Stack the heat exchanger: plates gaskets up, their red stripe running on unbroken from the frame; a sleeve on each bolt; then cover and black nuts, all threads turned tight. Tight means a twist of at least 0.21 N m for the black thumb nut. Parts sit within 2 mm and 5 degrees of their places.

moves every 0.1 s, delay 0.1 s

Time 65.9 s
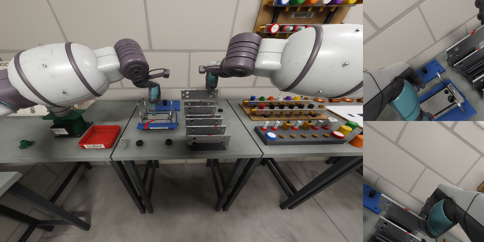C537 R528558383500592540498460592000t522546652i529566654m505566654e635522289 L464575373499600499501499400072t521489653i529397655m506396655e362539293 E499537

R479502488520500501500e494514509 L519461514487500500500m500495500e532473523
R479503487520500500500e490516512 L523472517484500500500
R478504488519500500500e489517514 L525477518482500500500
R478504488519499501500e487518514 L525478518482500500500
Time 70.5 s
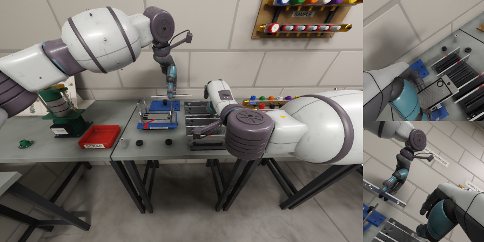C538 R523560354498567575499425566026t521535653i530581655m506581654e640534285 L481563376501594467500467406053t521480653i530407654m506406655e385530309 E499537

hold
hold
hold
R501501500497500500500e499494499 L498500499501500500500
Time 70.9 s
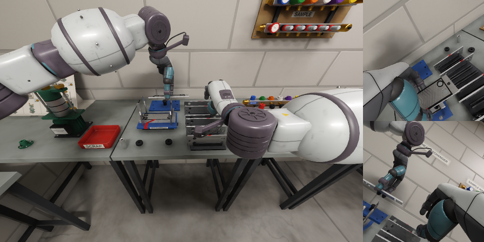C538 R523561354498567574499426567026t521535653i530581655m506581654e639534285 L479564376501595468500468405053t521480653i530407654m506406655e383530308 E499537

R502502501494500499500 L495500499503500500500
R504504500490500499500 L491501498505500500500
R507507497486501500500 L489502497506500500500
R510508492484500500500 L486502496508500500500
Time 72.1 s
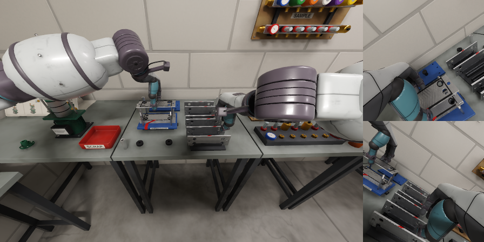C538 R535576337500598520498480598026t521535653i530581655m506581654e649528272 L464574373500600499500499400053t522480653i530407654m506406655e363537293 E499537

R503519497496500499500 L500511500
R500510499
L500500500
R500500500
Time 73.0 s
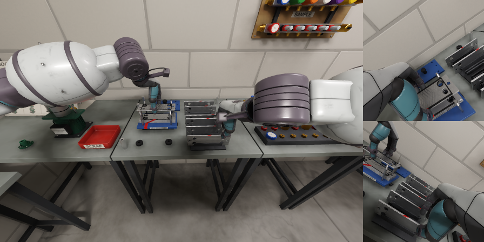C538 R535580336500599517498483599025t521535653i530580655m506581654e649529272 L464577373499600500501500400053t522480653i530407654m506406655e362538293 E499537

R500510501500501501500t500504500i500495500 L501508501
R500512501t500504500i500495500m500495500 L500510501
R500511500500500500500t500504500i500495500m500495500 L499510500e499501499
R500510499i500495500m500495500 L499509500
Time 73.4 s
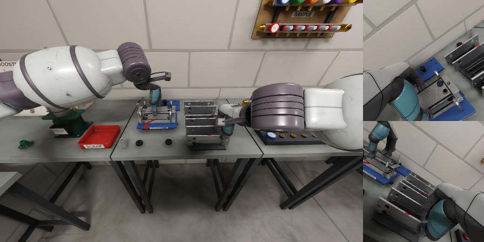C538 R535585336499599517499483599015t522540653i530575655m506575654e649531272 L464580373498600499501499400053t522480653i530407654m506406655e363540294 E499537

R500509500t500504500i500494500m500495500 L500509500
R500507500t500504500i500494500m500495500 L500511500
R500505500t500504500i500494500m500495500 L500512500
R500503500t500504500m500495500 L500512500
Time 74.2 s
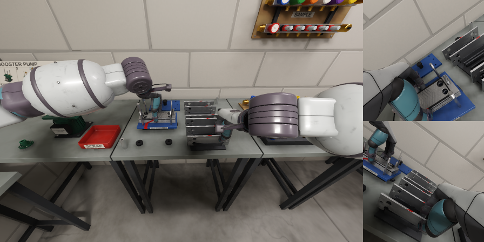C538 R535588336499599517499483599001t522546653i530566655m506568654e649533272 L464589373498600499501499400053t522480653i530407654m506406655e362543293 E499537

R500494500t501513496i499491497m500496499e499495500
R500492500e500493499 Le500497500
R500494500i499490496
R500497500
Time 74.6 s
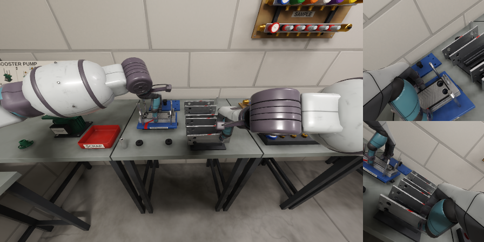C538 R535586336499599517499483599000t521546653i530566655m506567654e649531272 L464589373498600499501499400053t522479653i530407654m506407654e362543293 E499537

hold
hold
R500490500 L500500500t501490499i500505499m500503499
R500478500 Lt500501500i500501500m500501500
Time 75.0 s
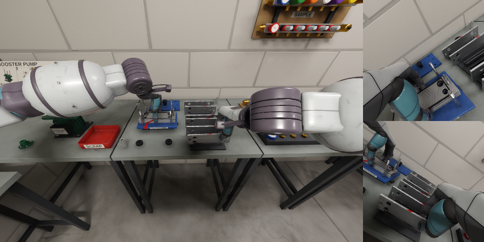C538 R535584336499599517499483599000t521546653i530565655m506567654e649531272 L463590373498600499501499400053t522480653i530406654m506406654e362543293 E499537

R500463500 L500499500i500499500m500499500
R499453501e498479498 L500498500
R495451504504500500500e495475501 L500491500t500500499i500499500m500499500
R490457508509500500500 L500482500t500501500i500499500m500499500
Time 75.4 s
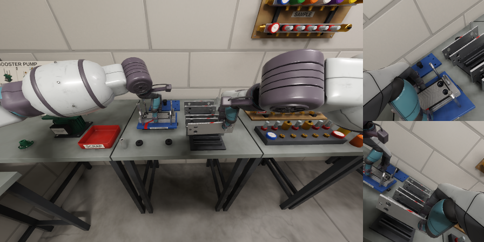C538 R535566337499598519499481598000t521546653i530565654m506567654e648523271 L464588373498600499501499400057t522482653i530405654m506405655e362542293 E499537

R485474512514500500500 L500469500t500504500i500495500m500494500
R481492516518500500500 L501460500499499500500t500507500i500492500m500491500
R479500520520500501500 L506455503495499500500t500509500i500489500m500489500e512474509
R478502522520500501500 L512455506491500500500t500509500i500490500m500490500
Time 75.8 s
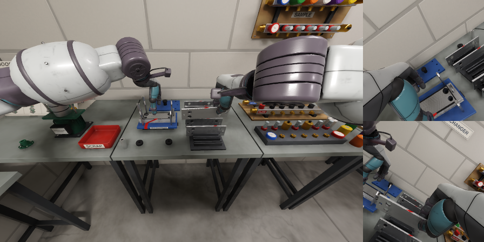C538 R528559343499592539499461592000t521546653i530565654m506567654e644521276 L464575373498600498502498400068t521487653i530399654m506398655e363538294 E499537

R478502521520500500500e481509527 L519462510487500500500
R478503518520500500500e479510526 L523472512484500500500
R479503515520500501500e479515525 L525477512483500500500
R480503513520500501500e479517524 L525478512483500499500
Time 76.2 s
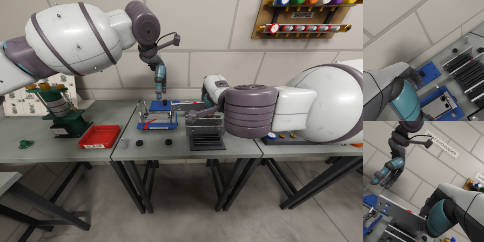C538 R519559353499577564499436577000t521546653i530565654m506567654e636525288 L472559376498597477502477403083t521494653i530390654m506390655e376528303 E499537

R480503514520500500500e478518524 L526479511482500499500
R479502516520500500500e475517524 L526481509483500499500
R480504517519500501500e477517522 L525499500487500500500
R481504517518499501500e476515519 L522514492491500500500
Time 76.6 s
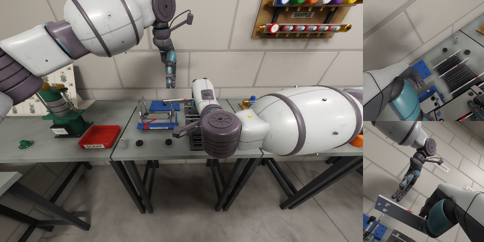C538 R509558361499552585500415552000t521546653i530565654m506567654e623534300 L485551379500587451502451413084t521494653i530390654m506390655e398522314 E499537

R484503513514500500500 L515519489495500500500
R489501509510500500500 L508516490
R495500504t502513496i500492497m500495498 L503508493
R499500501502500500500 L501502497
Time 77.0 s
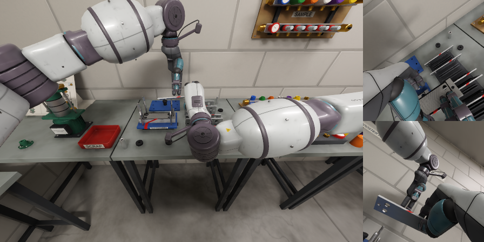C538 R504559365498539592500408539000t521546653i530565654m506567655e618537305 L489558374500585447502447415084t521494653i530390654m506390655e400525315 E499537

L501500499
hold
hold
hold
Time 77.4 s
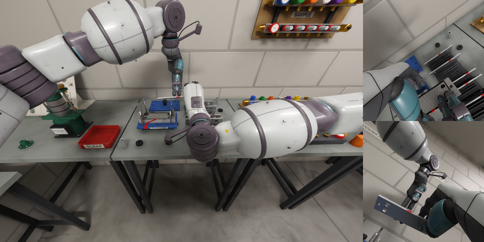C538 R504559365499538592500408538000t521546653i530565654m505567655e617538305 L490558374500585447502447415084t521494653i530390654m506390655e400526315 E499537

L500505496501499498500t500494500i500504500m500503500
L500510492503498495500t500491500i500508500m500507500
L498511492503498495500t500488500i500510500m500510500
L498507494502499497500t500488500i500511500m500511500
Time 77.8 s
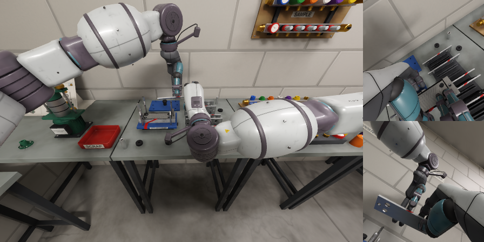C538 R504559365499538592500408538000t521546653i530565654m505567655e617538305 L490561372504586449501449414072t522487653i530396654m506395655e396528314 E499537

L500504497501499498500t500490500i500510500m500511500
Lt500498500i500505500m500505500
Lt500503500i499500500m499500500
Lt500491499i499506499m500502499
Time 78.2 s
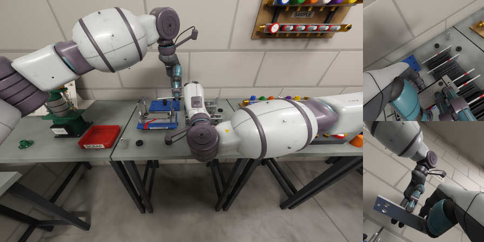C538 R504559365499538592500408538000t521546653i530565654m505567655e617538305 L490562371507587451501451413056t521481653i530404655m506404655e393530313 E499537

Lt501480497i500512498m500507498
Lt502472495i500518497m500510498
Lt502474495i500518497m500509498
Lt502473494i500520496m500511497
Lt502474495i500519497m500511498
Lt502475495i500518497m500510498
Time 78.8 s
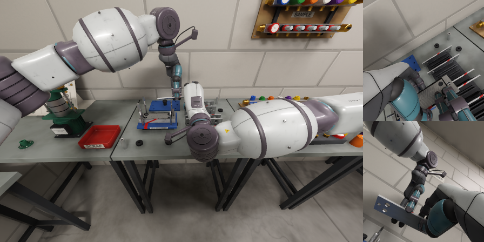C538 R504559365499538592500408538000t521546653i530565654m505567655e617538305 L490562371507587451501450413052t521478653i530406654m506406654e393530313 E499537

Rt502510497i499494498m501496498 Lt502477495i499517497m500509498
Rt501503499i500498499m500499499 Lt502478496i499515497
R500500499t500499500i500501500m500501500 Lt501480497i500514498m501508499
Lt501481497m501507499
R500499498t500499500i500501500m500501500 Li500513498
R502495493i500501500m500501500 Lt501482497i500512498
R506491486t500497500i500503500m500503500 Lt501483497m500506498
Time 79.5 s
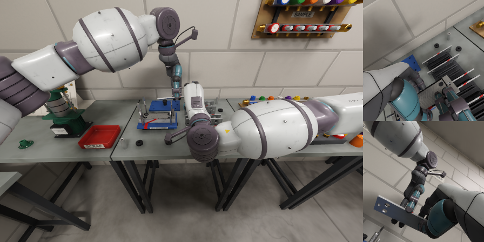C538 R504558365499538592500408538004t521544653i530567655m505569655e617538305 L490562371507587451501450413053t521479653i530406655m506406655e393530313 E499537

R519489485t500493500i500508500m500508500e520493485 L500499500t501484497i500511498
R532491490498500500500t500491500i500512500m500510500e534491473
R535497506492500500500t500492500i500511500m500509500e538490468 L498499500502500501500t502483497i499511498
R530503522486500500500t500496500e529488472 L494500500504500501500t502480497i499512498m500507499
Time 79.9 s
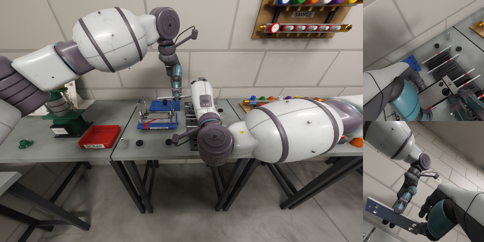C538 R513555360499541591500409541021t521536653i530577654m505578655e630535295 L490563372507587451501451413053t521479653i530407654m506406654e393530313 E499537

R521507532482500499500t501500500e521486479 L488501500506500501500t502479497i499513498
R513510534481499499500e510487487 L483502500508500501500i500513498
R510509534481499500500e505485492 L480500499511500501500m500507498
R511509534480500500500e501484496 L478501499512500502500t502481497
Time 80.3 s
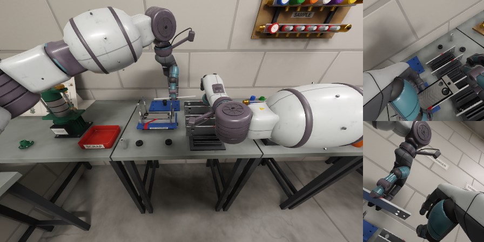C538 R522559373499563578499422563026t522535653i530581655m505581655e635529289 L484563372505592460501460408053t522479653i530406655m506406655e385530309 E499537

R511509535480500500500e499486499 L478500498513500502500
R510510536480500500500e496487503 L478502498513500502500
R510511536480499500500e492486505 L477503499513500502500t501482497i500512498m500506499e486501490
R510509536481499500500e489485507 L477502500513500502500e475501482
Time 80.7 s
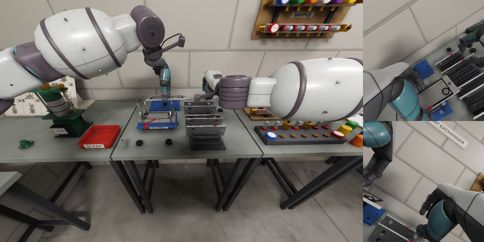C538 R526564386499581559499441581026t522535653i530581655m505581655e634524289 L475564372503597477502477403053t522479653i530406655m506406654e376531303 E499537

R510511536481500500500e486488511 L477509499513500502500e473504480
R509510536481500500500e483490514 L478512499512500502500
R509516534482500499500e481494516 L485521499508501501500
R509521531484500499500e480498517 L492524500505500500500
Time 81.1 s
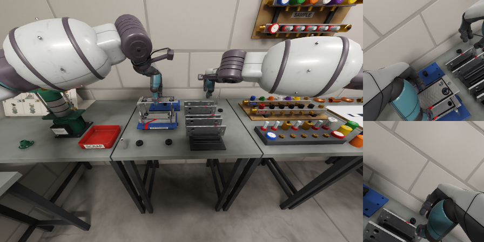C538 R531569400499594533498467594026t522535653i530581655m505581655e629519293 L466567373499600496503496400053t522479653i530406655m506406655e365533296 E499537

R506523520490500500500e488503511 L497521501502500500500
R504521509496500500500 L499514501
R502513501 L501506499
hold
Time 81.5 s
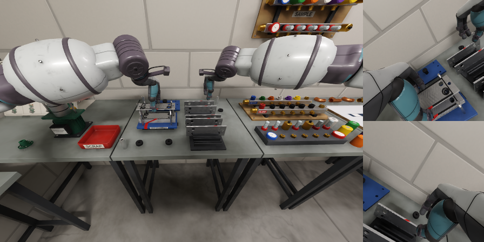C538 R534578408500599517498483599026t522535653i530581655m505581655e623519298 L463576373499600500502500400053t522479653i530406655m506406655e362537292 E499537

hold
hold
R500505500t500501500i499499500m500498500 L499504501
R500510500t500505500i499495500m500494500 L499508501
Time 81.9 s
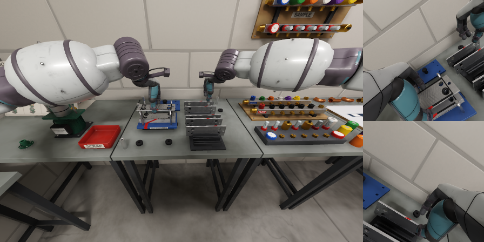C538 R534579408500599517498483598026t522535653i530581655m505581655e623520299 L463576373499600501502501400053t522479653i530406655m506406655e362537293 E499537

R500512500i500495500 L500510500
R500512500i500495500m500494500 L500509500
R500511500t500503500i500495500m500494500 L500508500
R500510500t500503500i500495500m500494500 L500508500
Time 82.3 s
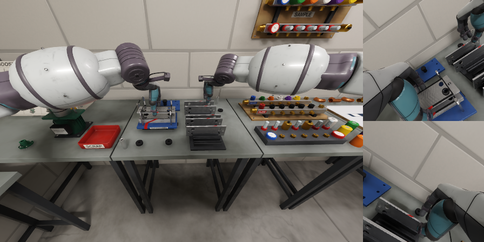C538 R534584408500599517498483598016t522539653i530576655m505575655e623523299 L463580373499600500502500400053t522479653i530406655m506406655e362539293 E499537

R500508500t499504500i500495500m500494499e500500500 L500509500t500483497
R500506500t499504500i500495500m500494499 L500510500
R500503500t500504500i500495500m500495500 L500510500
Rt500504500i500494500m501500500 L500510500
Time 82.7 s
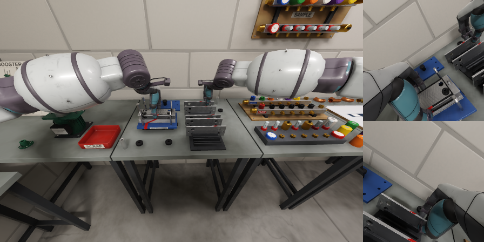C538 R534588408500598517498483598005t521543653i530570655m505568654e623524299 L463584373499600500502500400053t522479653i530406655m506406655e362542293 E499537

Rt500502499i500498499m501499499 L500508500
R500500500t501506498i500496498m501497498 L499507500
R500498500t501512496i500493496m500495497
R500495500t501513496i500492497m500495498 L500502499
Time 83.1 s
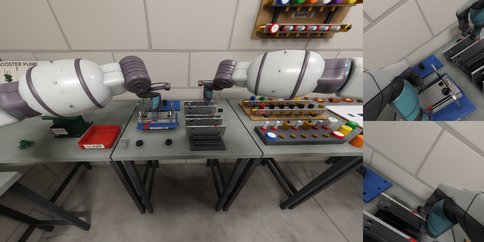C538 R534588408500599517498483598002t521545653i530567655m506567654e623524299 L463588373499600501502501400053t521479653i530406655m506406655e361544292 E499537

R500493500m500495498
R500493500
R500495500
R500497500m500495498
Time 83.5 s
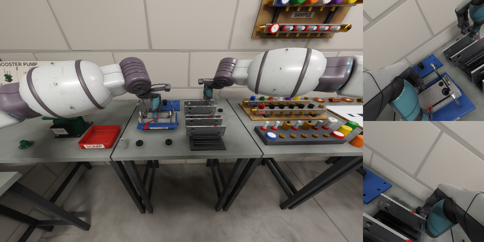C538 R534586408500599517498483598000t521546653i530566654m506566654e623523299 L463588373499600501502501400053t521479653i530406655m506406655e361544292 E499537

hold
hold
R500491500 L500499500t501486499i500509499m500505499
R500480500 Lt500495500i500503500m500502500
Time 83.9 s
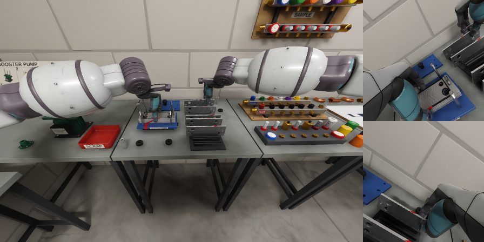C538 R534585408500599517498483599000t521546653i530566654m505566654e623522299 L463588373499600500502500400053t521479653i530406655m506406655e361544292 E499537

R499466499e500483496 Lt500501500i500499500m500499500
R498458497501500500500e500480495 L499498500
R492460491507500500500e504485493 L499490500i500499500m500499500e498492499
R487471483513500501500e508493491 L500480500t500500499i500499500m500499500
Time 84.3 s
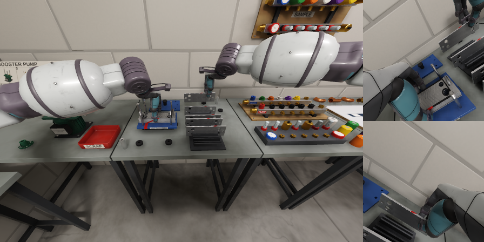C538 R533570408500598519498481598000t521546653i530566654m506566654e624515297 L463587373499600500502500400056t521482653i530405655m506405655e361542292 E499537

R483483478517500501500 L501467500t500503500i500497500m500497500
R481493477518500500500 L502458501499501500500t500506500i500494500m500493500
R480498478518500500500 L506451505496501500500t500508501i500491500m500491500e512474509
R480499478518500500500 L511452510492500500500t500510500i500489500m500490499e522470516
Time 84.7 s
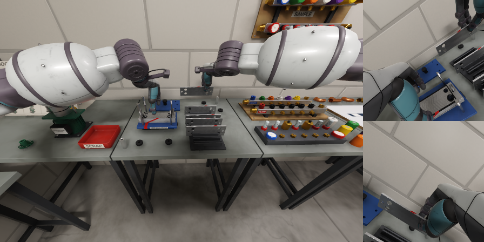C538 R525562399499590543498457590000t521546653i530566654m506566654e627518294 L464572373499600499501499400065t521485653i530400655m506400655e364534294 E499537

R481499477518500501500 L517458517487499500500t500508500i500491500m500492500
R481499477519500501500 L523469521483500500500m500495500
R480501478519500500500e494516509 L526479523482500500500
R479500479519500500500e489515512 L526484524482500500500
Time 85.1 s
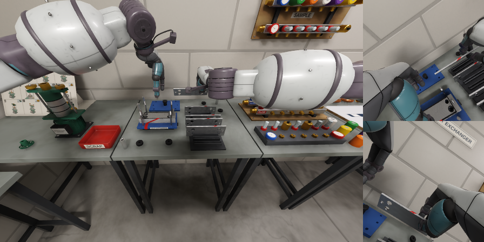C537 R518561392499577564499436577000t521546653i530566654m506566654e627523296 L470557379500598482502482402083t521494653i530390655m506391655e376527303 E499537

R479499478519500501500e487516513 L525485524482500500500
R481500478518500501500e487517513 L525488521483499500500
R482500479518500500500e483517515 L526503511486499500500
R483501481517500500500e482515515 L524518501490500500500
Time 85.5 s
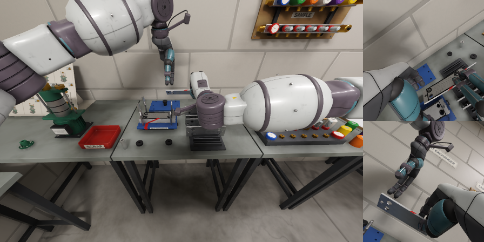C538 R510560383498556583499417556000t521546653i530566654m505566654e622529301 L481550387500589455502455411084t521494653i530390655m506390655e399521314 E499537

R485501486513500500500e485512512 L515522496495500501500
R489499491509500500500 L507517493
R495500495 L503510493
R498500498 L501503497
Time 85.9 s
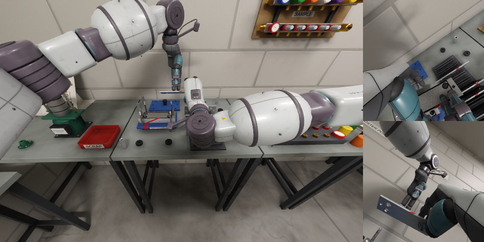C538 R504558377498539592499408539000t521546653i530566654m505566654e616534305 L489557386500584446502446416084t521494653i530390655m506390655e407524317 E499537

R500500500 L501500500
hold
hold
hold
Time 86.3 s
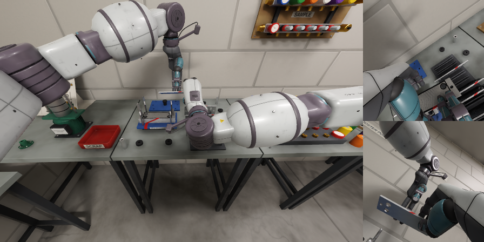C538 R503559376498538592499408538000t521546653i530566654m505566654e616535306 L489558385500585447502447415084t521494653i530390655m506390655e406525317 E499537

L500505498501503498500t500496500i500503500m500504500
L501510496503505496500t500492500i500506500m500507500
L500511496503504497500t500489500i500509500m500510500
R500500500501500500500 L500507497502503498500t500489500i500510500m500510500
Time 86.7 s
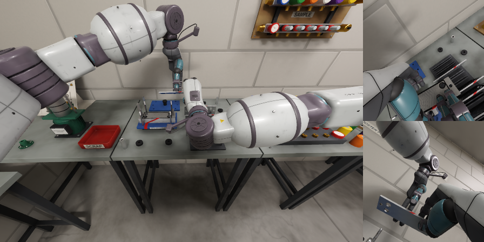C538 R503559376498538592499408538000t521546653i530566654m505566654e616535306 L489560384500586449498449414077t521491653i530393655m506394655e404527317 E499537

Lt500489500i500511500m500511500
Rt502513496m501495497 Li500505500m500506500
L500500500t500503500i500505500m500501500
Lt500497499m500502499
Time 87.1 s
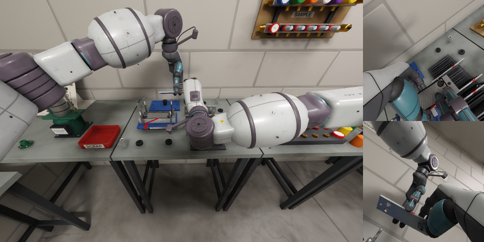C538 R503559376498538593499407538000t521546653i530566654m506566654e616535306 L490562384500587450494450413055t521480653i530404655m506405655e402529316 E499537

Lt501485498i499510498m500506498
Lt502474495i499516497m500509497
Lt502473495i500517497m500509498
Lt502472494i500518496m501511498
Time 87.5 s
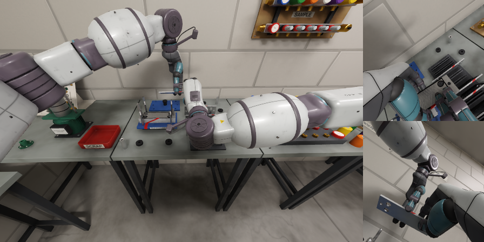C538 R503559376498538593499407538000t522546653i530566654m506566654e616535306 L490562384500587450495450413052t521479653i530406654m505406654e402529316 E499537

Lt502473495i500518497
Lt502475495i499517497m500510498
Rt502510497i499495498m500496498 Lt501477496i500515497m500509498
Rt501503499i500498499m500498499 Lt501479496i500514497
R500499499t500499500i500501500m500501500 Lt501480497i500513498m500508499
Lt501481497
R500499498i500501500m500501500 Li499512498
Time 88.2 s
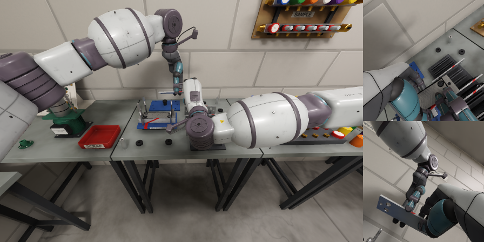C538 R503558376498538593499407538002t522545653i530567654m506567654e616535306 L490562384500587450495450413052t521479653i530407654m506406655e402529316 E499537

R501496492t500499500i500501500m500501500 Lt501482497m500507498
R504492486t500497500i500503500m500503500 Lt501483497i500511498
R517490483499500500500t500493500i500509500m500508500e519492486
R531491484498500500500t500490500i500512500m500511500e532491475 L500500499t501483498
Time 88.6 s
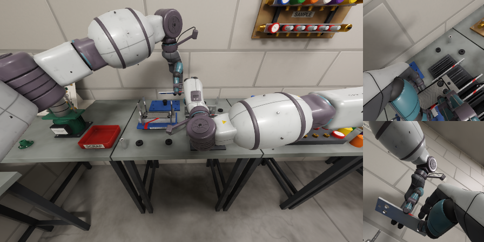C538 R504557373498538593499407538005t521543653i530569654m506569654e617534305 L490562384500587450494450414053t521479653i530406654m505406655e402529316 E499537

R536497489493500500500t500493500m500510500e535490470 L498500498502500500500
R532505495486500500500t500497500e533490470 L494500497504500500500
R522508498482500499500m500502500e526489475 L488500494506499500500t501481497
R514508499481500499500e516487482 L484500492508499500500
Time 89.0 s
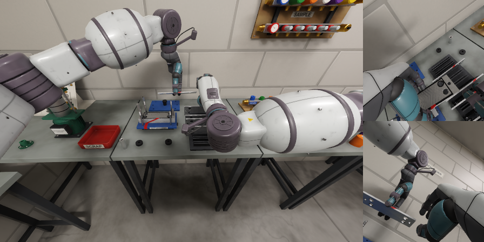C538 R517556368498548588499412548026t521535653i530580654m506581654e631530293 L488563383500588453495453412053t521480653i530407654m505407655e399529315 E499537

R511509498480500500500e513487485 L480502491511499500500e469500486
R512509499480500500500e512487486 L477501490512498501500t501482498
R513509500481500499500e510487486 L477500488513498501500
R513510500481500499500e508488488 L478502488513498501500e480500489
